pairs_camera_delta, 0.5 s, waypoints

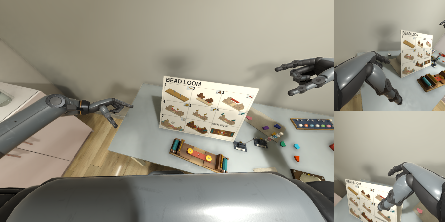R 396 -101 367, -76 26 60, 15 -82 55, 58, tips 16 -4 124, 28 97 125, 6 44 75, -13 40 66. L -207 19 525, 70 61 37, -40 77 -50, 70, tips 17 13 122, 29 -103 124, 6 -43 75, -13 -41 67. Base. Camera 610, 0 -55 -83

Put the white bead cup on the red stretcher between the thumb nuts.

R: position x=-1 y=+0 z=+0 thumb thumb_x=+0 thumb_y=+1 thumb_z=+0 index index_x=-1 index_y=+0 index_z=+0 middle middle_x=+0 middle_y=+0 middle_z=+0 ring ring_x=+0 ring_y=+0 ring_z=+0 | L: position x=-1 y=+1 z=+0 grip=+1 thumb thumb_x=+0 thumb_y=+0 thumb_z=+0 index index_x=+0 index_y=-2 index_z=+0 middle middle_x=+0 middle_y=+0 middle_z=+0 ring ring_x=+0 ring_y=+0 ring_z=-1 | base forward=+0 left=+0 turn_left=-10.5
